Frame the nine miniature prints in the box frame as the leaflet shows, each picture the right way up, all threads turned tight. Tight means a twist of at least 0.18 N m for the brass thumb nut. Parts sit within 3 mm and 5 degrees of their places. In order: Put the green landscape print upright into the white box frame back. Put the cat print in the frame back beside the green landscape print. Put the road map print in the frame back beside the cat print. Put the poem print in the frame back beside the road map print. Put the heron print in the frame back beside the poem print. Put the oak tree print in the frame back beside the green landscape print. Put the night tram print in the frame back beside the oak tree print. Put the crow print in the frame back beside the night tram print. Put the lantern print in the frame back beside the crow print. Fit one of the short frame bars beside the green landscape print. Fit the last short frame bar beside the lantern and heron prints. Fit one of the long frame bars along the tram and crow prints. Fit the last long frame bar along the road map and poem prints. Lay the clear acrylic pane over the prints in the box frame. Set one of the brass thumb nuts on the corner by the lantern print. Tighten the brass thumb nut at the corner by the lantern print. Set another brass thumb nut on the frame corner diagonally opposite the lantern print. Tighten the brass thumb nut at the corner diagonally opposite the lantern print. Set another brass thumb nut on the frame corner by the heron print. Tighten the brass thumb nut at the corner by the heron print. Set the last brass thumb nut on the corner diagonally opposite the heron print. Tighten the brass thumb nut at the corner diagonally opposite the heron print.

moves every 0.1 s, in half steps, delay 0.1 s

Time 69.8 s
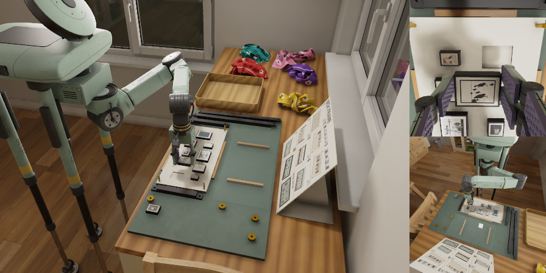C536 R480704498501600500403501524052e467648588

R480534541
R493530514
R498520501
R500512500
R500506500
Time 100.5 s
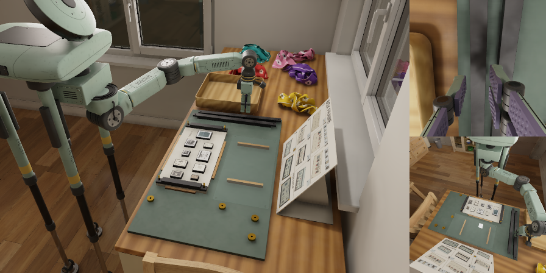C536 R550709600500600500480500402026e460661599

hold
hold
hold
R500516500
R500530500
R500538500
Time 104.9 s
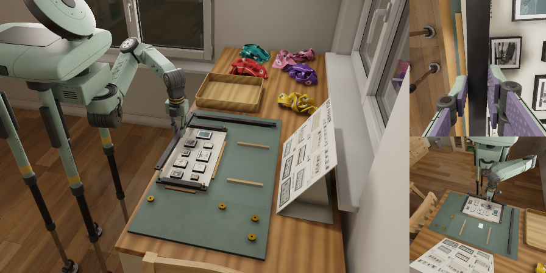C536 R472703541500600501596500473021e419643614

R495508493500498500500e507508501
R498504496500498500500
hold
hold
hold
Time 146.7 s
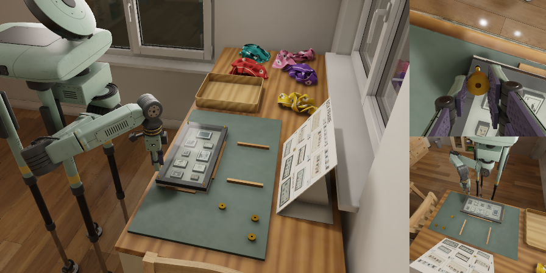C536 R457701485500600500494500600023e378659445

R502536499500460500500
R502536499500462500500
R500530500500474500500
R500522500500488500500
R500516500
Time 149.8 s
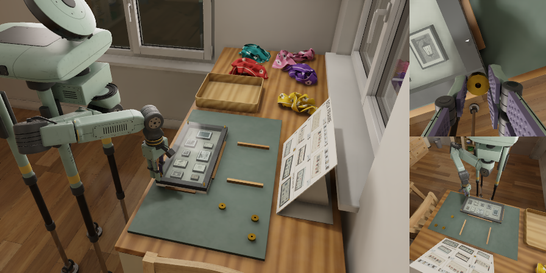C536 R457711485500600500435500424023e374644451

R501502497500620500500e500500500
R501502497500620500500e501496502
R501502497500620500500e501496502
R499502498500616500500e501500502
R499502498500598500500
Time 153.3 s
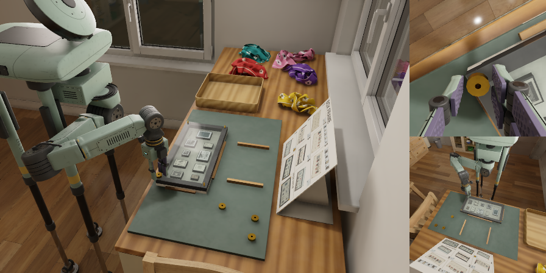C536 R457711485500600500557500582032e377664445

R500500500500424500485
R500500500500456500500
R500500500498484501500
hold
R500500500500500500500
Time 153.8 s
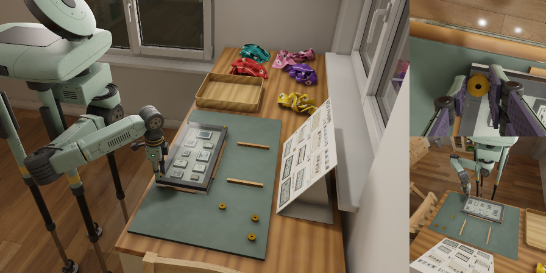C536 R457711485500600500504500600024e378667444

hold
hold
R500500500500500500490
hold
hold
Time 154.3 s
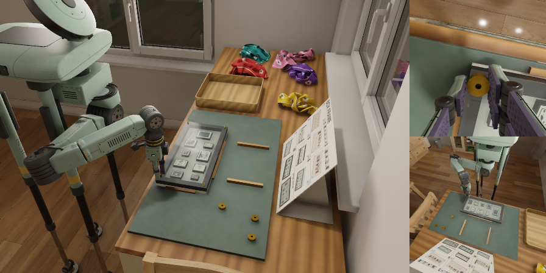C536 R457711485500600500504500600024e379667444

hold
hold
R500500500500548500500
R500500500500596500500
R500500500500620500500e485450511
R500500500500620500500
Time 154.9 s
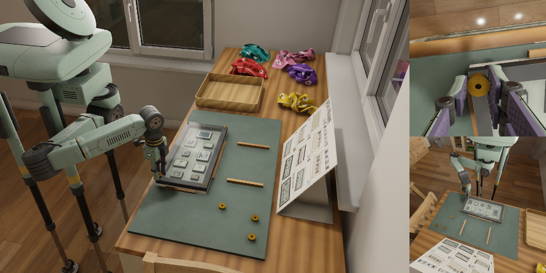C536 R457711485500600500545500589023e378664445

R500500500500622500500
R500500500500622500500
R502500499500620500500
R502500499500622500500e491440521
R502500499500624500500e494454518
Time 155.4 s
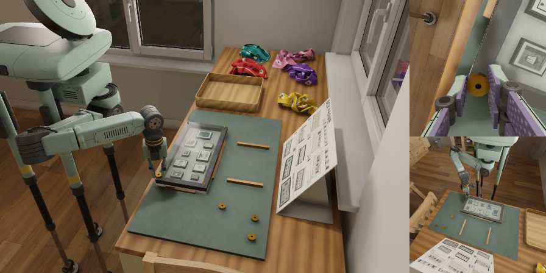C536 R457711485500600501600500502023e375651448

R502500499498622501500e497476508
R501500497498620501500e501494502
R501500497500622500500e498498501
R501500497500622500500e501508497
R499500498500622500500e501500502
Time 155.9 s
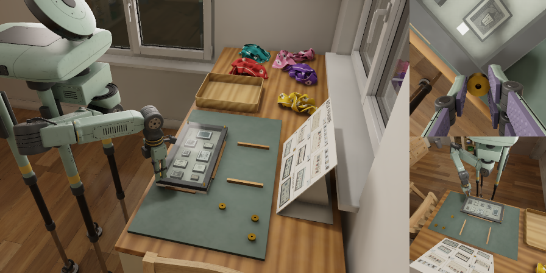C536 R457711485500600501548501412023e374645451

R499500498498620501500e499502498
R499500498498622501500e501494502
R499500498500624500500e499506498
R499500498500622500500e497492503
R499500498500622500500e503500501
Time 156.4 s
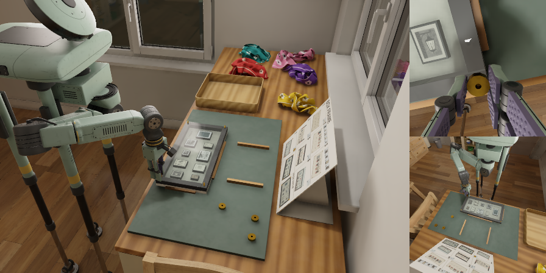C536 R457712485501600500445501417023e373645451

R499500498501620502500e502500499
R499500498501620502500e503506497
R497500499500622500500e499496503
R497500499498620501500e500498500
R498500501501618502500
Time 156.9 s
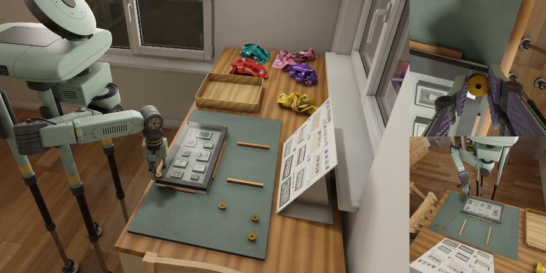C536 R458712485501600500401501510023e373645451

R498500501501598502500
R498500501500576500510e499482509
R498500501500546500509
hold
hold
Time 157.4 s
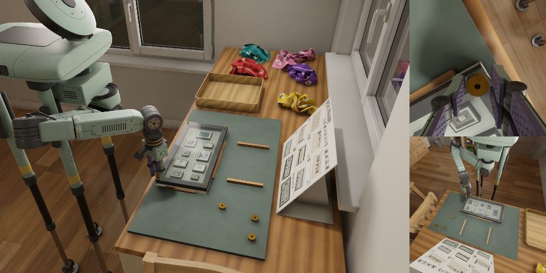C536 R457712485501600500429500570032e373641453

R502500499501492502500
R502500499501452502500e505528485
R500500500500408500500
R500500500500384500500
R500502500498378501500
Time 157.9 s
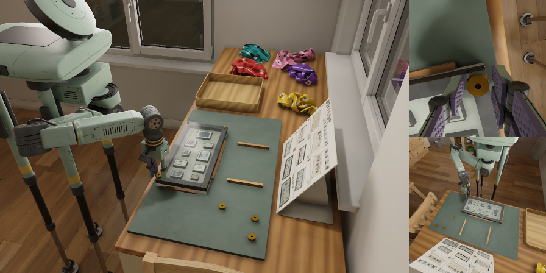C536 R457712485500600500406500535033e374646451

R500502500500376500500e509558481
R500500500500380500500
R500500500500380500500
R500500500500378500500
R500500500500378500500e510534492
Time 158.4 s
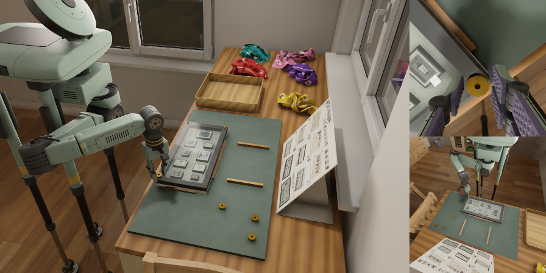C536 R457712485500600500426500433033e376659446

R500500500500380500500e503512497
R500500500500380500500e501508497
R498500501500380500500e498498501
R500500500500378500500e504506498
R500500500500380500500e498492501
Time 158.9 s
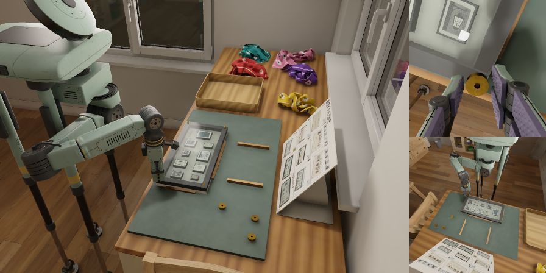C536 R457712485500600500525500403033e377664445

R500500500500380500500e502504499
R500500500500380500500e498494501
R501500502500376500500e502500499
R500500500500376500500e502502499
R500500500500380500500e497500499
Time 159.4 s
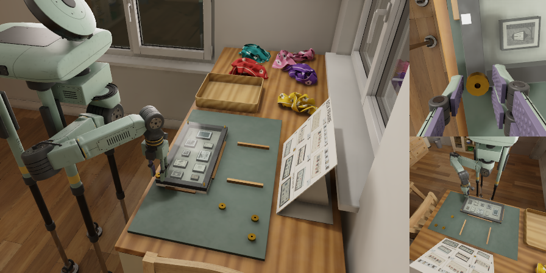C536 R457712485500600500597500477033e377663445

R500500500500380500500e499506498
R500500500500380500500e498494501
R500502500500378500500e502506499
R499500498500378500500e496494502
R500500500500382500500e500500500
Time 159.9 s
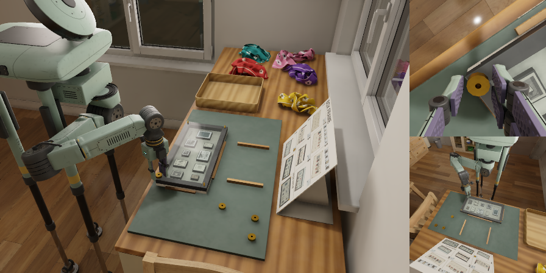C536 R457712485500600500567500574033e377664445

R500498500500398500500
R501500502500422500485
R500502500500456500500
R500500500500484500500
hold
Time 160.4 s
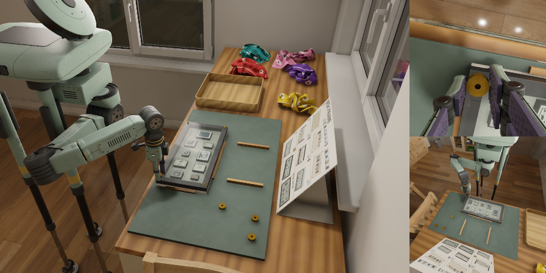C536 R457712485500600500504500600024e378667444

hold
hold
hold
R500500500500500500490
hold
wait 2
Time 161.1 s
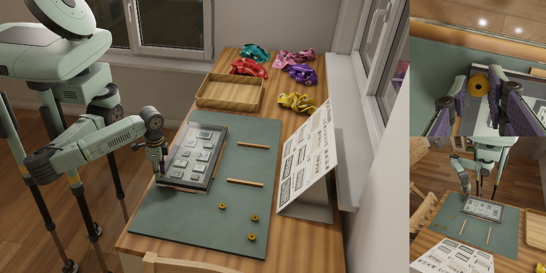C536 R457712485500600500504500600023e378667444

hold
R501500502500548500500
R500500500500596500500e489456509
R500500500500622500500
R500500500500622500500
R500500500500622500500
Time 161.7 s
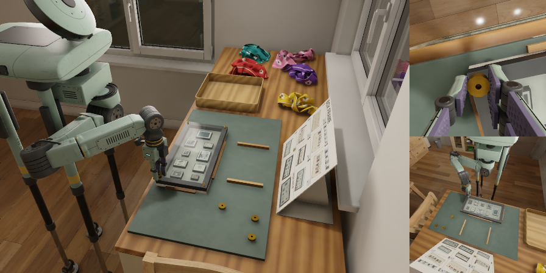C536 R457712485500600500555500584023e376661446

R502500499500620500500
R502500499500624500500
R502500499500622500500e493442520
R502500499500620500500e496456517
R502500499500620500500e497480508
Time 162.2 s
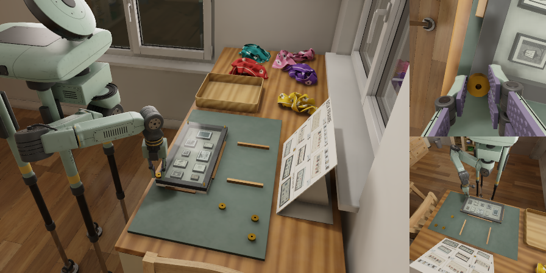C536 R457712485500600501600500490023e374648450

R501500497500624500500e499496503
R501500497500624500500e501496502
R501500497500622500500e504506498
R501500497500620500500e500500500
R499500498500622500500e500502500
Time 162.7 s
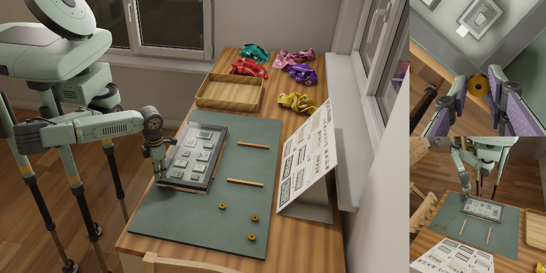C536 R457712485501600500538500408023e373645451

R499500498501620502500e501494502
R499500498501622502500e503508497
R499500498500622500500e501496502
R499500498500622500500e497502499
R499500498500620500500e500500500
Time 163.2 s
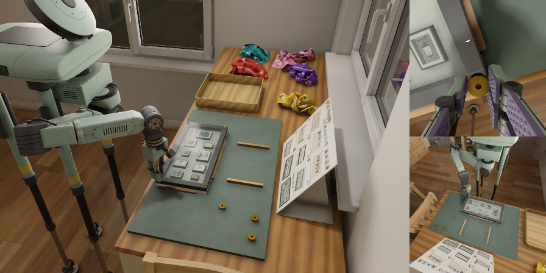C536 R458712485500600500436500423023e374645451

R497500499500622500500e502506499
R497500499500622500500e499496503
R497500499500620500500e500500500
R498500501500620500500
R498500501500602500500e499470513
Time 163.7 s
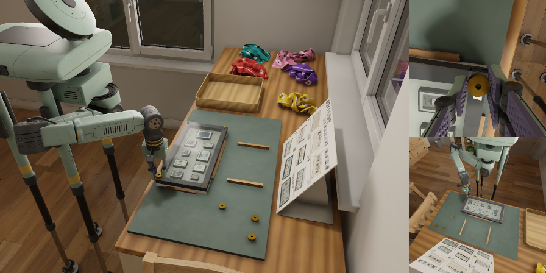C536 R458712485500600500402500520023e374644451

R498500501500578500510
R498500501500546500509
hold
hold
R502500499500490500500
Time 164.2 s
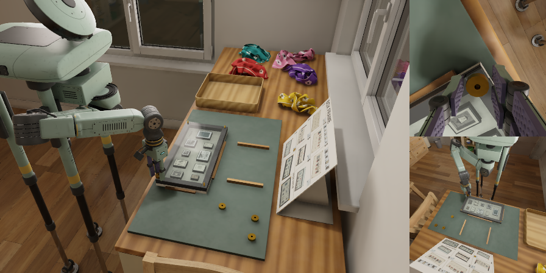C536 R457712485500600499429500571033e373639454

R500500500500452500500
R500500500500408500500
R500500500500384500500
R502500499500378500500e507562475
R500500500501380502500
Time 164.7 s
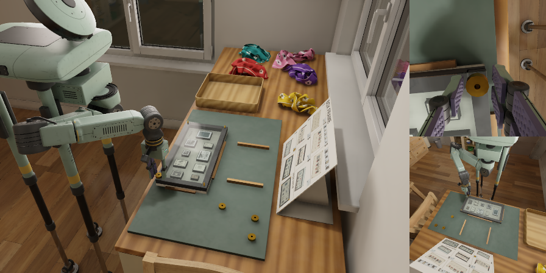C536 R457712485500600500403501523033e374646451

R500500500500380500500
R500500500500380500500
R500500500500378500500
R500500500498378501500
R500500500498380501500
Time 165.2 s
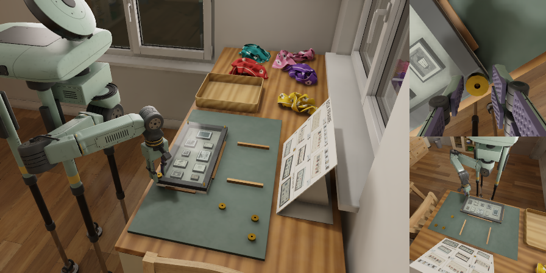C536 R457712485500600500434500425033e376660446

R500502500500380500500e506514498
R500502500500378500500
R500500500500378500500e496490502
R501500502500378500500
R500500500500378500500e498494501
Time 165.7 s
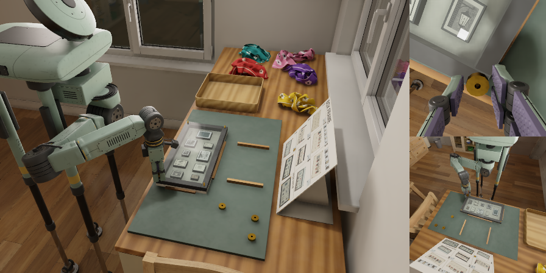C536 R457712485500600500535500406033e377665445

R500500500500380500500e500500500
R499498498500380500500e498496501
R500500500500378500500e500498500
R500502500500378500500e502504499
R500500500500380500500e498494501
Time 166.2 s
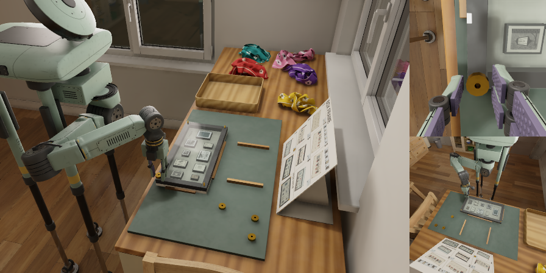C536 R457712485500600500599500487033e377664445

R500500500500378500500
R500500500500380500500e498494501
R500500500500380500500e500498500
R500498500500382500500e498492501
R500500500500398500500e498494501
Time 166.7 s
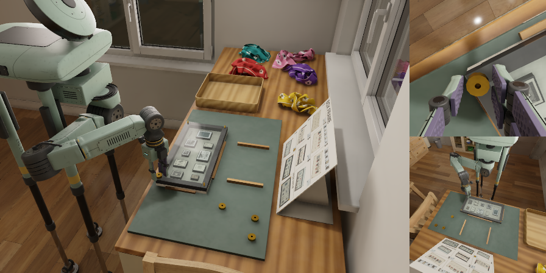C536 R457712485500600500558500581033e377664445

R500502500500422500485
R500500500500456500500
hold
hold
hold
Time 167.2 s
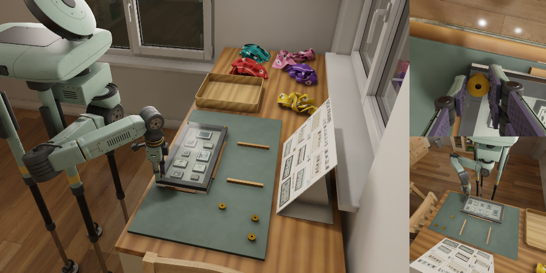C536 R457712485500600500504500600024e378665445

hold
hold
R500500500500500500490
hold
hold
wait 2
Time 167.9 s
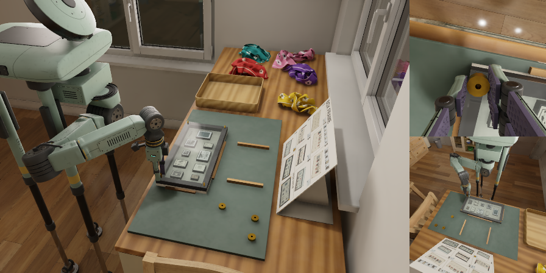C536 R457712485500600500504500600023e378665445

R500500500500548500500
R500500500500596500500e487456510
R500500500500620500500
R500500500500622500500
R500500500500620500500
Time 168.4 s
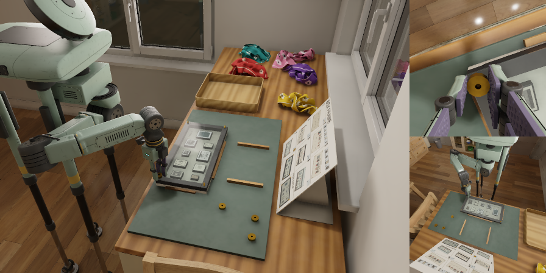C536 R457712485500600500564500577023e376658446

R500500500500620500500
R500500500500620500500
R500500500500624500500
R502500499500624500500e500474511
R502500499500624500500e502500499
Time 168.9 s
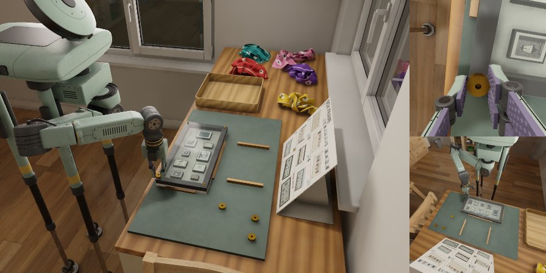C536 R457712485500600500598500480023e373646451

R502500499500622500500e502502499
R502500499500622500500e502500499
R499500498500620500500e502496504
R499500498500622500500e504506498
R499500498501620502500e503496501
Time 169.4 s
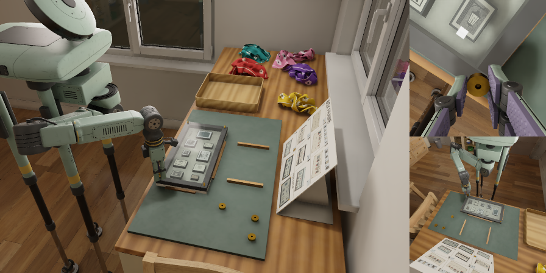C536 R457712485501600500529500404023e373645451

R499500498501622502500e501504497
R499500498500622500500e501498502
R499500498500620500500e501506497
R499500498500620500500e501494502
R499500498500622500500e500500500
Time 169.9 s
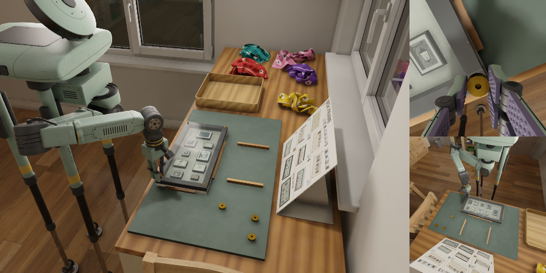C536 R458712485500600500429500430023e374645451

R499500498500622500500e500504500
R499500498500624500500e502504499
R497500499500622500500e500500500
R498500501500618500500e500498500
R498500501500600500500
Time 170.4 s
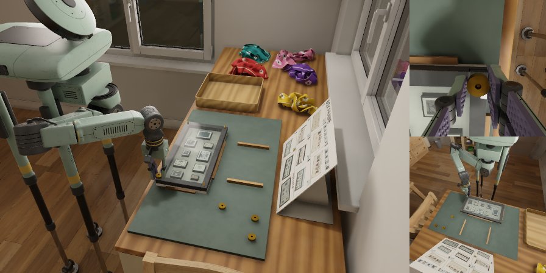C536 R457712485500600500405500530023e374645451

R500500500500580500510
R500500500500544500509
hold
hold
R500500500500492500500
